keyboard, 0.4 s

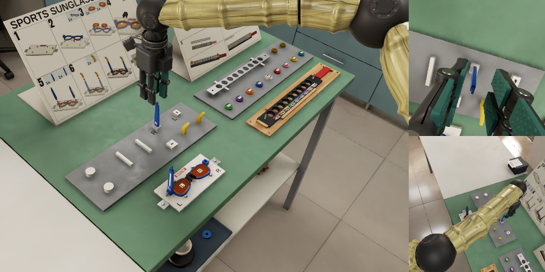R -71 679 855, -1 100 0, 65 0 76, 30. Camera 802, 7 70 72, 100 -10 0

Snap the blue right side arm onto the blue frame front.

> f14
